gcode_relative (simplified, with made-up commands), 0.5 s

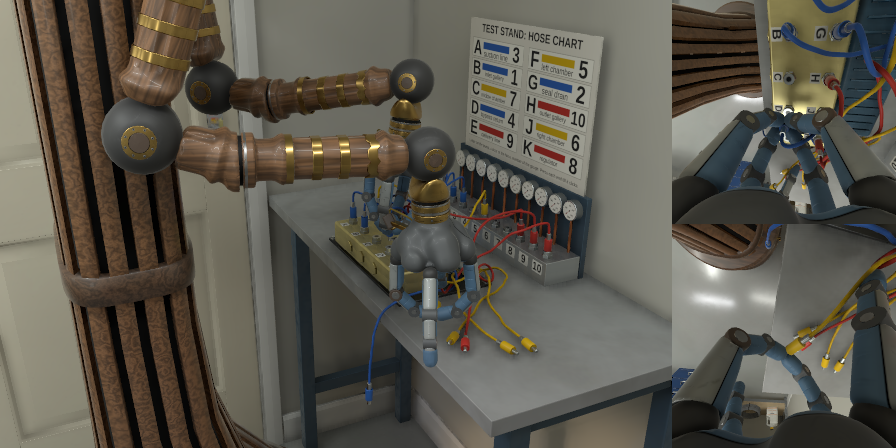R 331 -335 900, 6 -4 -100, 82 -57 7, 0, tips 0 -8 162, 129 0 171, 0 9 162, -115 0 177. L 385 -63 958, -16 1 -99, 70 70 -11, 8, tips 0 14 177, 12 1 178, 0 -14 178, -15 0 178. Camera -202 -1204 1485, 35 86 -38, 92 -39 -3

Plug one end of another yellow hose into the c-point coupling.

T2 G91 G1 X0.0 Y-0.2 Z-13.8 A0.0 B0.0 C0.0 S0.0
